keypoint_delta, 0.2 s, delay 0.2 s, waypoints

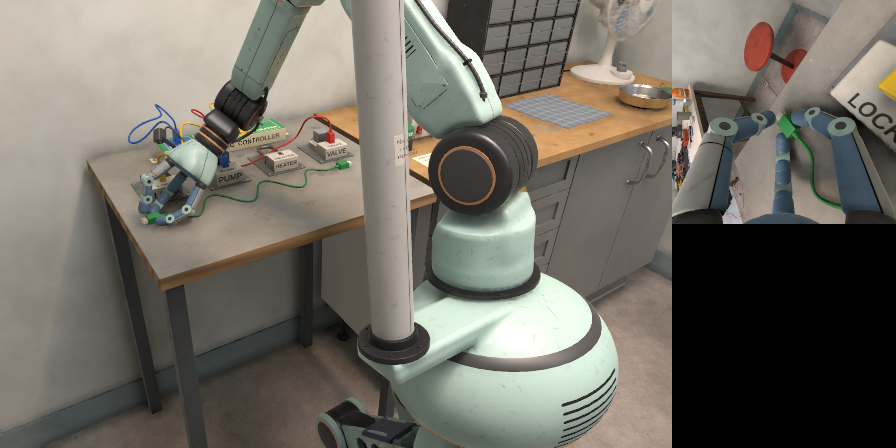R -315 494 847, -59 66 -47, 52 76 40, 23, tips 0 -20 147, 18 8 146, -18 8 146. Base. Camera 1317, 1 52 86, 100 -3 0

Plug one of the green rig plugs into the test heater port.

R500501500505506503496494497t500508500i497500501m503500501 B500500500
